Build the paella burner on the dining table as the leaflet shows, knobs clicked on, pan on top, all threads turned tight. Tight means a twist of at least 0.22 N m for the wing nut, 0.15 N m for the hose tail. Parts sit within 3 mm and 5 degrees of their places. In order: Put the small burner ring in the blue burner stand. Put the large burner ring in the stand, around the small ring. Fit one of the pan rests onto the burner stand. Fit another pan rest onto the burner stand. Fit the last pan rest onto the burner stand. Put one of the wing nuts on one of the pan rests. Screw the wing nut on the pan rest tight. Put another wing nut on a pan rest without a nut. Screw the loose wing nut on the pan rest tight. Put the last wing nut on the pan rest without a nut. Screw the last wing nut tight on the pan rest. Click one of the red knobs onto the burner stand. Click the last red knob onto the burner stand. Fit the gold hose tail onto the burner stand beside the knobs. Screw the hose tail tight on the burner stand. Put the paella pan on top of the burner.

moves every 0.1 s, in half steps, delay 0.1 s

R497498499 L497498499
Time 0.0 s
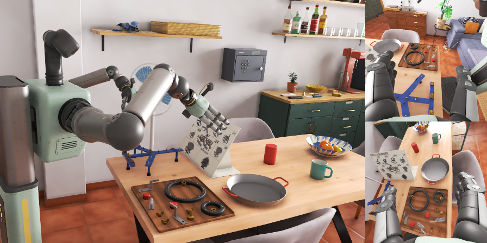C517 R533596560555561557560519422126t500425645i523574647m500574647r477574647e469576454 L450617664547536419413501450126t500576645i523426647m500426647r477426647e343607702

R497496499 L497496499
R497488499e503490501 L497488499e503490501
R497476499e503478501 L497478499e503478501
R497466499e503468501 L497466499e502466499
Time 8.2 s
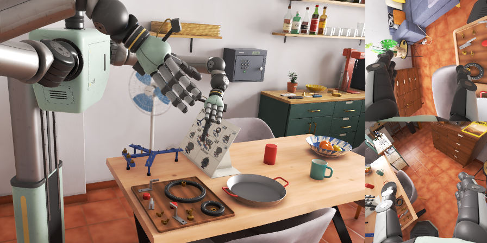C517 R511542437579561502488519403126t500425645i523574647m500574647r477574647e390522407 L532607557479565427493573568126t500576645i523426647m500426647r477426647e489556657

L499566498509548451500e517500472
L501566502510552453500e518502468
L500564504510554453500e519506467
L498564507511556455500
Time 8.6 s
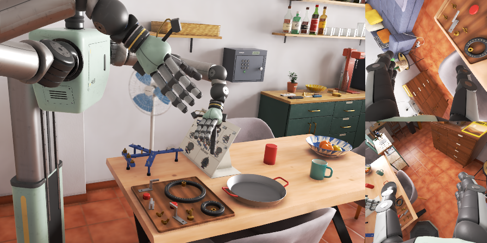C517 R511542437579561502488519403126t500425645i523574647m500574647r477574647e390522407 L533622556480577439543563565126t500576645i523426647m500426647r477426647e493557651

L499562509510556458500
L501558513510558460500
L499554515512560463500e514502469
L502550516512560465500e512506470
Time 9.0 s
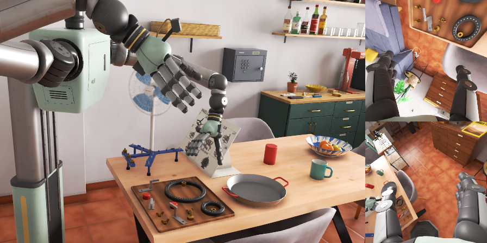C517 R511542437579561502488519403126t500425645i523574647m500574647r477574647e390522407 L533638559484588455587535536126t500576645i523426647m500426647r477426647e497557644

L503550518513560467500e512504470
L503544520513558472500e511500472
L502540521513558473500e513498472
L502536523512556476500e512500474
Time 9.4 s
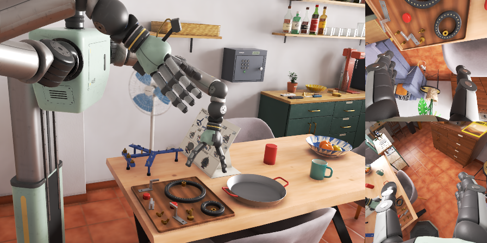C517 R511542437579561502488519403126t500425645i523574647m500574647r477574647e390522407 L534648562487594468599514500126t500576645i523426647m500426647r477426647e498558640

L504532522514554480500e509502473
L506530521514552482500
L505528519513548484500
L506522521512544487500
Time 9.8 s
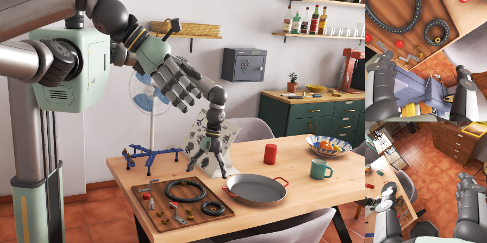C517 R511542437579561502488519403126t500425645i523574647m500574647r477574647e390522407 L536656567491598482592501460126t500576645i523426647m500426647r477426647e500558634

L505518519510542488500e506502483
L505516518509538490500e503504486
L503514518510532492500e503504486
L506510515510528492500
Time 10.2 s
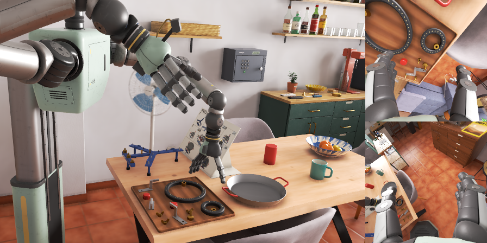C517 R511542437579561502488519403126t500425645i523574647m500574647r477574647e390522407 L537661571496600492574498433126t500576645i523426647m500426647r477426647e501557631

L504508511509524495500
L502506510505520496500
L501504508504514499500
L500502506504508499500
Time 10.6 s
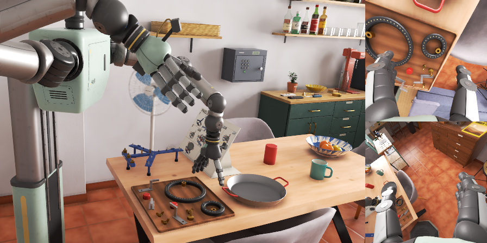C517 R511542437579561502488519403126t500425645i523574647m500574647r477574647e390522407 L539663574499600499559499419126t500576645i523426647m500426647r477426647e502557629

hold
hold
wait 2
L497498503500502500500
hold
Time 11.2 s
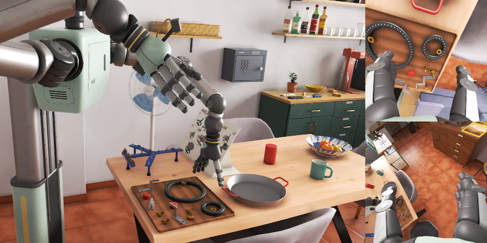C517 R511542437579561502488519403126t500425645i523574647m500574647r477574647e390522407 L539663574500600500557500418126t500576645i523426647m500426647r477426647e502557628

L497498503
hold
hold
L497502503t500499500i500501500m500501500r500501500
L498508505t500495500i500505500m500505500r500505500
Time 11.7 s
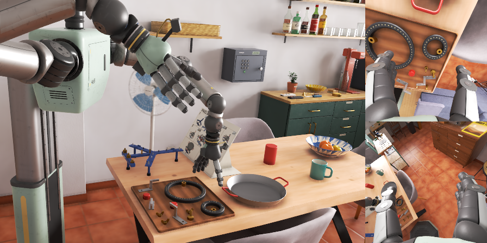C517 R511542437579561502488519403126t500425645i523574647m500574647r477574647e390522407 L539663574500600500556500417126t500576645i523426647m500426647r477426647e502557628

L498510505t500492500i500508500m500508500r500508500
L498510505t500490500i500510500m500510500r500510500
L498510505499498498500t500490500i500510500m500510500r500510500
L498510505t500491500i500510500m500510500r500510500
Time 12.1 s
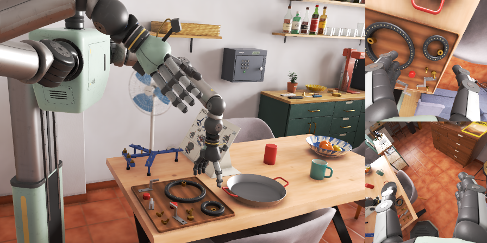C517 R511542437579561502488519403126t500425645i523574647m500574647r477574647e390522407 L539666575500600500557500418109t500565645i523438647m500438647r477438647e502558628

L497508503t500493500i500510500m500510500r500510500
L497508503t500494500i500511500m500511500r500511500
L498510505t500494500i500511500m500511500r500511500
L500512504t500493500i500511500m500511500r500511500
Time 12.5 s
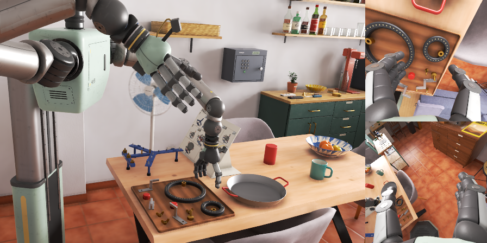C517 R511542437579561502488519403126t500425645i523574647m500574647r477574647e390522407 L539668576500600500557500418089t500557646i523451647m500451647r477451647e502559628

L500514504t500492499i500511500m500511500r500511500
L497514503t500491499i500512500m500512500r500512500
L497514503t500491500i500512500m500512500r500512500
L498514505t500490500i500512500m500512500r500512500
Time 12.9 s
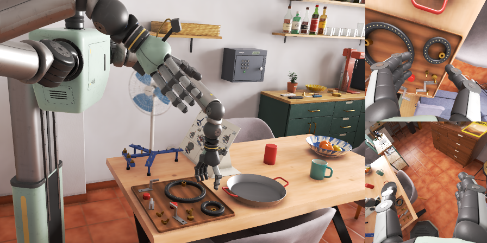C517 R511542437579561502488519403126t500425645i523574647m500574647r477574647e390522407 L539671576500600500557500418069t500550645i523462647m500462647r477462647e501561628

L498514505t500490500i500511500m500511500r500511500
L498514505t500490500i500505500m500505500r500505500
L499512503t500490500i500504500m500504500r500504500
L499512503t500489500
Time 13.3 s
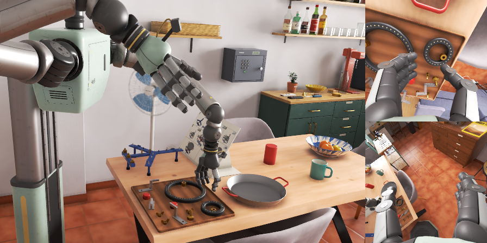C517 R511542437579561502488519403126t500425645i523574647m500574647r477574647e390522407 L539675577500600500557500418046t500538645i523473647m500473647r477473647e501563627

L497510503i500501500m500501500r500501500
L497510503t500490498i500506499m500506499r500506499
L499508503500498500500t500499500i500501500m500501500r500501500
L499508503t500497500
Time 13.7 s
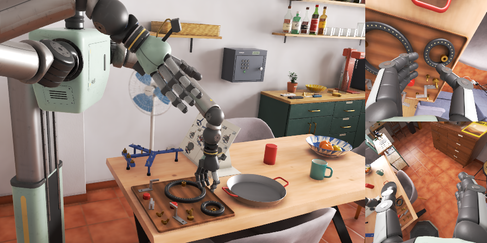C517 R511542437579561502488519403126t500425645i523574647m500574647r477574647e390522407 L539677577500600500557500418034t500529645i523477647m500477647r477477647e501564626

L499508503i500498500m500498500r500498500
L496508501
L496508501
L499508503
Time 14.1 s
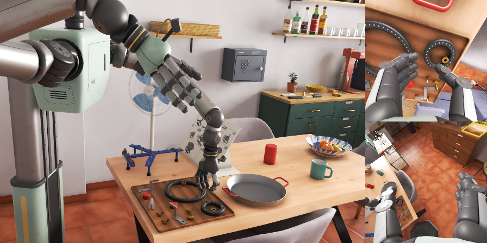C517 R511542437579561502488519403126t500425645i523574647m500574647r477574647e390522407 L539679577500600500558500418034t500527645i523475647m500475647r477475647e501565626

L499504503
hold
hold
L497524503
L498550501
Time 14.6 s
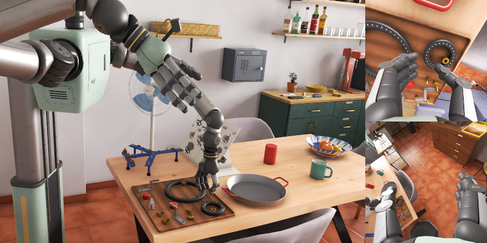C517 R511542437579561502488519403126t500425645i523574647m500574647r477574647e390522407 L539680577500600500558500418034t500527645i523475647m500475647r477475647e501566625

L496558501
L498548501
L499538503
L498526501t500498500i500502500m500502500r500502500
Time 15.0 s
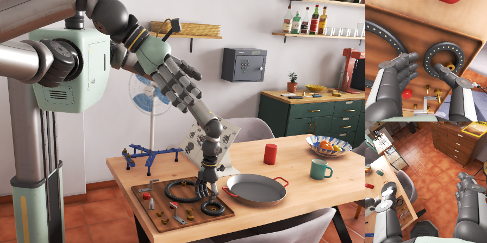C517 R511542437579561502488519403126t500425645i523574647m500574647r477574647e390522407 L539691577500600500558500418034t500527645i523475647m500475647r477475647e499573620

L499514503t500495500i500505500m500505500r500505500
L499506503t500495500
Lt500495500i500505500m500505500r500505500
Lt500495500i500505500m500505500r500505500
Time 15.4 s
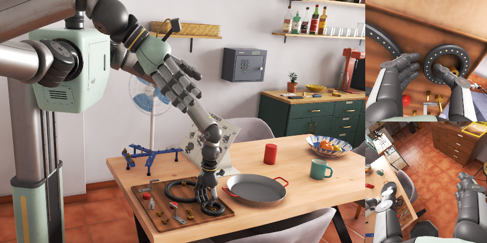C517 R511542437579561502488519403126t500425645i523574647m500574647r477574647e390522407 L539695577500600500558500418027t500524645i523479647m500479647r477479647e498576618

L498498501t500495500i500505500m500505500r500505500
Lt500495500i500505500m500505500r500505500
Lt500495500i500505500m500505500r500505500
Lt500495500i500505500m500505500r500505500
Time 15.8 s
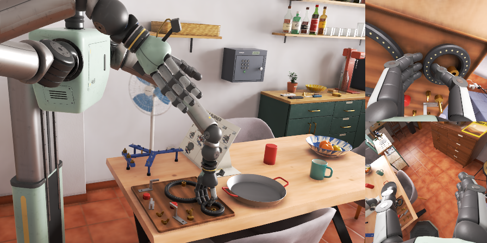C517 R511542437579561502488519403126t500425645i523574647m500574647r477574647e390522407 L539696577500600500558500418015t500518645i523485647m500485647r477485647e498576618

Lt500501500i500505500m500500499r500505500
Li500505500r500505500
Li500505500m500500499r500505500
Li500505500r500505500
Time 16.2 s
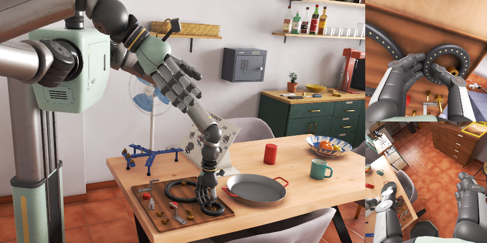C517 R511542437579561502488519403126t500425645i523574647m500574647r477574647e390522407 L539695577500600500558500418016t500518645i523490647m500484647r477490647e498576618

Lt500492497i500503498m500503499r500503498
Lt500477489i500510495m500511496r500510495
Lt500465479i500516491m500518492r500516491
Lt500463477i500519490m500519492r500519490
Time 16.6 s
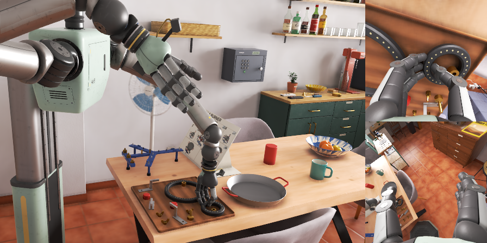C517 R511542437579561502488519403126t500425645i523574647m500574647r477574647e390522407 L539696577500600500558500418012t500516644i523493646m500486646r477492646e498576618

L497492503498500501500
L497466503495498498500t500465478i500519490m500519492r500520490
L497438508491492493500
L485430529492480495500
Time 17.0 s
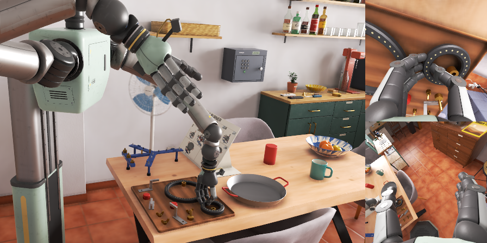C517 R511542437579561502488519403126t500425645i523574647m500574647r477574647e390522407 L538693577500600499558499419010t500515644i523493646m500487646r477493646e499574621

L474436549496468500500
L468450562497462503500
L464462567497462503500
L459470573499462503500
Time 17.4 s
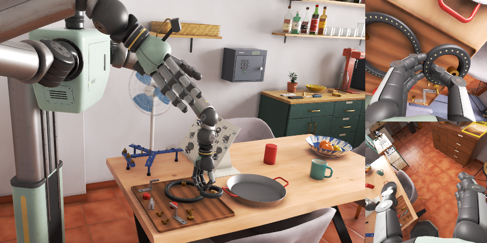C517 R511542438579561502488519403126t500425645i523574647m500574647r477574647e390522407 L534680585503600496574495433010t500515644i523493646m500487646r477493646e496567639

L459474573499464503500
L458480576499464503500
L459482578499462503500
L458484576499462503500
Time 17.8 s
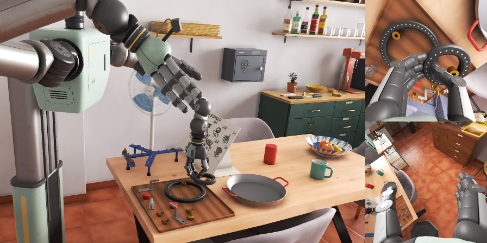C517 R511542437579561502488519403126t500425645i523574647m500574647r477574647e390522407 L524674603502600496591497460010t500515644i523493646m500487646r477493646e485564660

L458486576499462503500
L459488573499464503500
L459488573499464503500
L460490575499462503500
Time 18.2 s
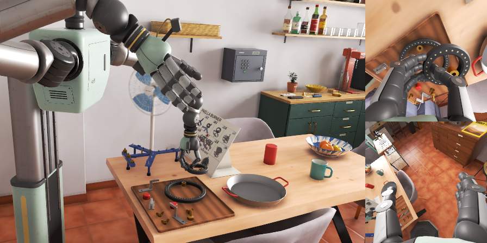C517 R511542438579561502488519403126t500425645i523574647m500574647r477574647e390522407 L516672620501600496599499487010t500515644i523493646m500487646r477493646e473561673

L458492576499462503500
L458492576499464503500
L458492576499464503500
L458492574501462502500
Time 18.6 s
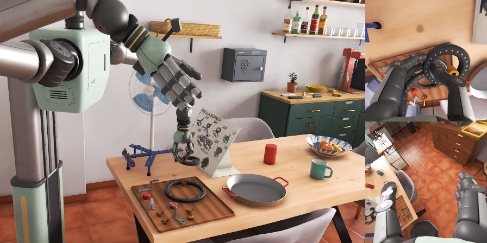C517 R511542438579561502488519403126t500425645i523574647m500574647r477574647e390522407 L508670634500600495599501513010t500515644i523493646m500487646r477493646e463558681

L459494573501462502500
L458494576499464503500
L458494576499464503500
L458496576501462502500
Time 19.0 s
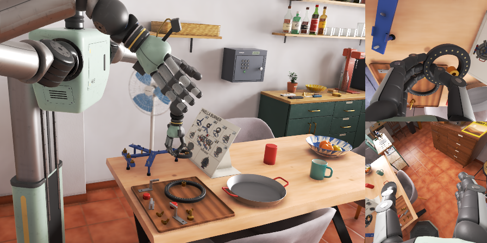C517 R511542438579561502488519403126t500425645i523574647m500574647r477574647e390522407 L499669651499600495592503540010t500515644i523493646m500487646r477493646e450554688

L458498574501464504500
L458496576501462504500
L458498576501462502500
L458498574503462501500t500466479m500520491
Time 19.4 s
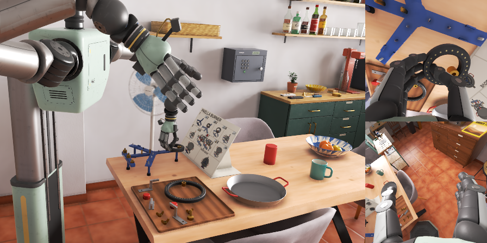C517 R511542438579561502488519403126t500425645i523574647m500574647r477574647e390522407 L491669667498600495576505564010t500515644i523493646m500487646r477493646e440549692

L458500574503464501500
L461504571501464502500
L463506566501460502500
L477502541501438504500
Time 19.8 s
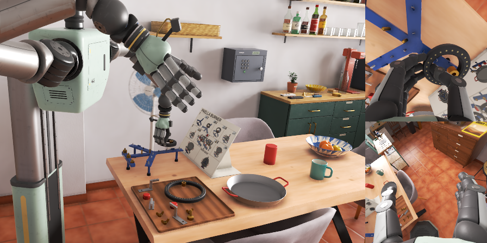C517 R511542438579561502488519403126t500425645i523574647m500574647r477574647e390522407 L482670684497600495555506583010t500515644i523493646m500487646r477493646e431545694

L492498514504414505500
L499498498504404505500
L499498496503400503500
L499496496503400503500
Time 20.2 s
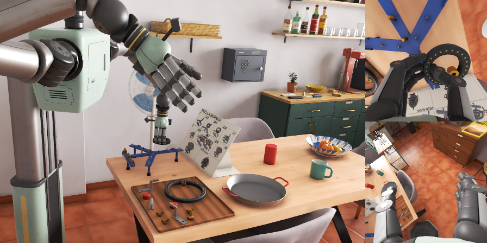C517 R511542438579561502488519403126t500425645i523574647m500574647r477574647e390522407 L479671689497600495500505600010t500515644i523493646m500487646r477493646e430544694

L497496499501400504500
L496496500502402506500
L496498501502398506500
L499498498501400504500
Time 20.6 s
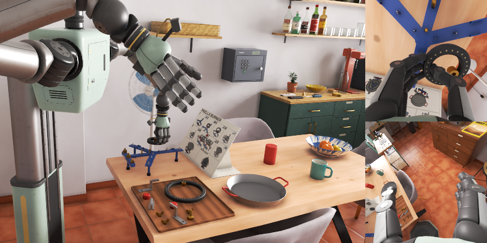C517 R511542438579561502488519403126t500425645i523574647m500574647r477574647e390522407 L479670689497600495431501572010t500515644i523493646m500487646r477493646e430544694

L499496498502402506500
L499496498502402506500
L497496499504400505500
L497496499504400505500
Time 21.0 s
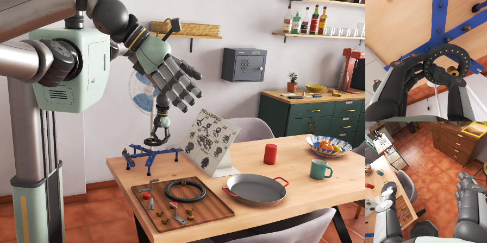C517 R511542438579561502488519403126t500425645i523574647m500574647r477574647e390522407 L479670689497600495400497506010t500515644i523493646m500487646r477493646e430544694

L497498499502400506500
L497498499501400504500
L497496499501406504500
L498496501501442504500
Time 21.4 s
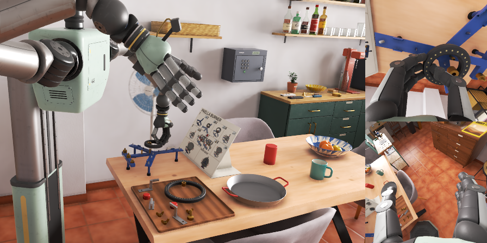C517 R511542438579561502488519403126t500425645i523574647m500574647r477574647e390522407 L479671689497600496429495430010t500515644i523493646m500487646r477493646e430544694

hold
hold
L499498498498500501500
hold
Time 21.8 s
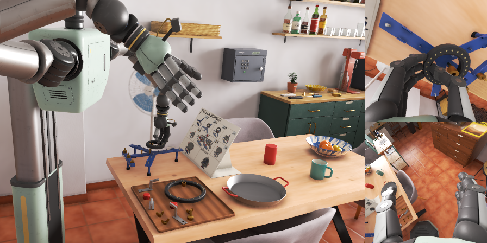C517 R511542438579561502488519403126t500425645i523574647m500574647r477574647e390522407 L479670689497600496442495418010t500515644i523493646m500487646r477493646e430544694

L497496499
L495496498
L489502494505498496500
L483506489509498495500
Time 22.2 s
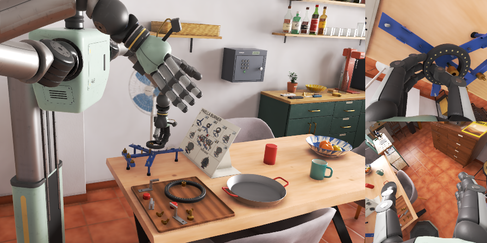C517 R511542438579561502488519403126t500425645i523574647m500574647r477574647e390522407 L479670689497600495443494418010t500515644i523493646m500487646r477493646e430544694

L486504492
L495498498
hold
hold
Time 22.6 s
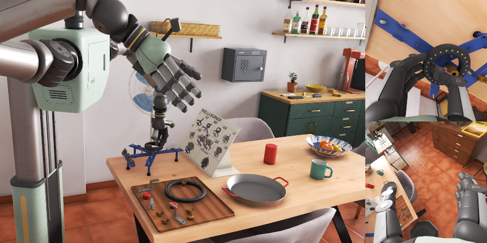C517 R511542438579561502488519403126t500425645i523574647m500574647r477574647e390522407 L477672688499600499443499418010t500515644i523493646m500487646r477493646e429543694

hold
hold
L499496496
hold
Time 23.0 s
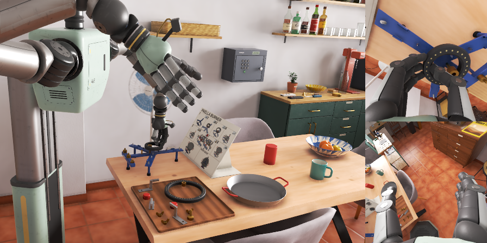C517 R511542438579561502488519403126t500425645i523574647m500574647r477574647e390522407 L477672688499600499443499418010t500515644i523493646m500487646r477493646e429543694

Lt500467480m500521490r500520489
hold
hold
L498500501500498500500
L496504501
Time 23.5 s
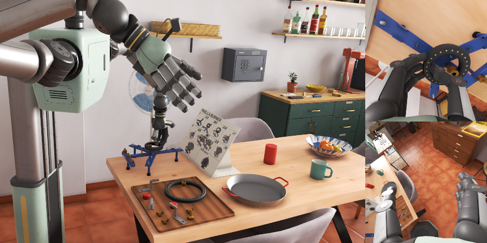C517 R511542438579561502488519403126t500425645i523574647m500574647r477574647e390522407 L477672688499600499444499417010t500515644i523493646m500487645r477493646e429543694

L496506501
L498508501500500500500
L498508501
L498508501
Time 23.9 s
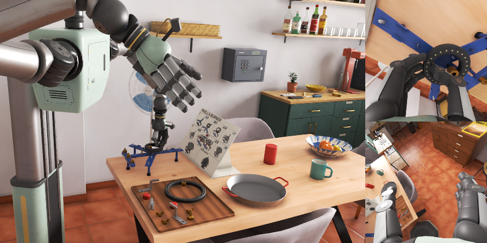C517 R511542438579561502488519403126t500425645i523574647m500574647r477574647e390522407 L477674688499600499444499417010t500515644i523493646m500487645r477493646e430544694

L497508499
L497508499
L497506499
L499506498
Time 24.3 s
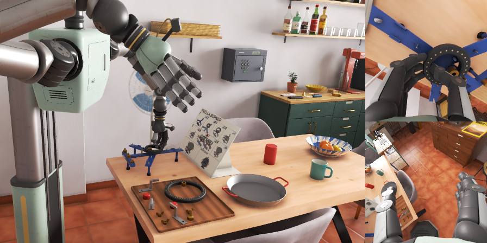C517 R511542438579561502488519403126t500425645i523574647m500574647r477574647e390522407 L477676688499600499444499417010t500515644i523493646m500487645r477493646e431545694

L499506498
L497508499
L497508499
L499508498
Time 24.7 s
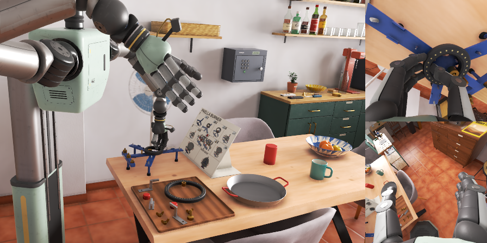C517 R511542438579561502488519403126t500425645i523574647m500574647r477574647e390522407 L477679688499600499444499417010t500515644i523493646m500487645r477493646e432547694

L497506499
L497496499
hold
hold
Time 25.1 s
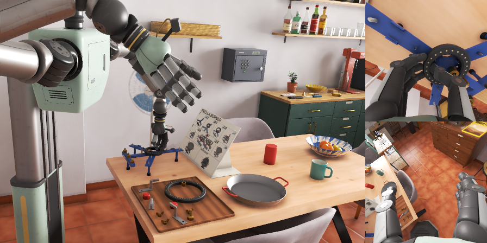C517 R511542438579561502488519403126t500425645i523574647m500574647r477574647e390522407 L477679688499600500444499417010t500515644i523493646m500487645r477493646e432547694

hold
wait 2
Lt500471484i500517491m500518491r500517491
L497496499502500499500t500487495i500507497m500508497r500507497
Lt500501500i500500501m500500501r500500501
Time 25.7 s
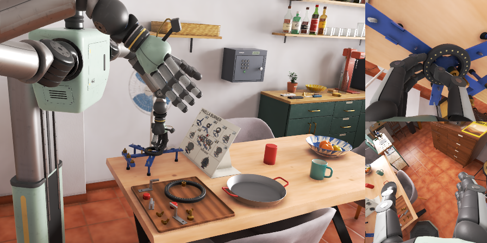C517 R511542438579561502488519403126t500425645i523574647m500574647r477574647e390522407 L477679688500600500444500417011t500516644i523493646m500487645r477493646e432547694

Li500499500m500499500r500499500
L498498501
L497494499t500498499i500501499m500501499r500502499
L499474492500504500500t500499499i500500499m500500499r500500499
L502456482500508500500t500503499i500497499m500497499r500497499
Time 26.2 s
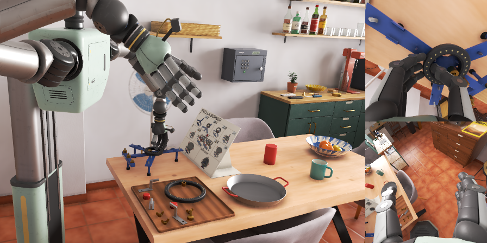C517 R511542438579561502488519403126t500425645i523574647m500574647r477574647e390522407 L477679688500600500444500417015t500518645i523491646m500485646r477491647e432547694

L505462457500520500500t500509500i500488499m500491500r500489499
L510480436500532500500t500511501i500483500m500489501r500484500
L514494424500536500500t500508501i500487501m500492501r500487501
L514498424500536500500t500504501m500497501r500493501
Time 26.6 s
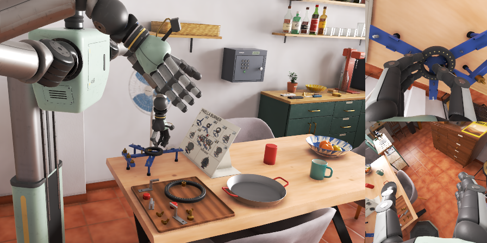C517 R511541438579561502488519403126t500425645i523574647m500574647r477574647e390522407 L478672680500600500433500426028t500524644i523481646m500478646r477482646e431544694

L514498424500538500500t500501500
L513498427500536500500
L512498425500536500500
L511500427500536500500
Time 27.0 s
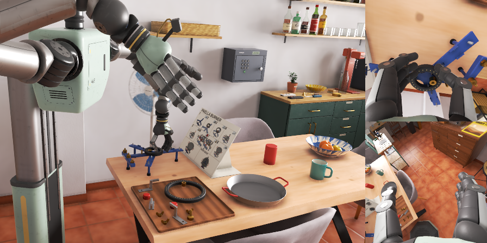C517 R511542438579561502488519403126t500425645i523574647m500574647r477574647e390522407 L482672661500600500413500451035t500527645i523475646m500474647r477475647e438550692

L511500427500536500500
L513500427500536500500
L514502424500536500500
L514502424500536500500e553530476
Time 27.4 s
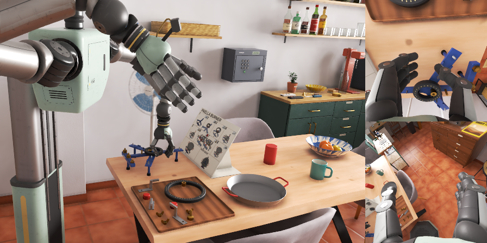C517 R511542438579561502488519403126t500425645i523574647m500574647r477574647e390522407 L485672647500600500404500473034t500527645i523475646m500475647r477475647e444555690

L513502427500536500500
L512504425500536500500
L510506426500536500500
L511504427499536498500
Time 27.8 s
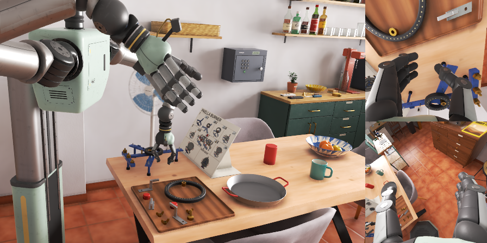C517 R511542438579561502488519403126t500425645i523574647m500574647r477574647e390522407 L488673630500600500400500501034t500527645i523475646m500475647r477475647e455562684

L513506427500536500500
L513508427500536500500
L513512427502536499500e557528448
L512516429502536499500
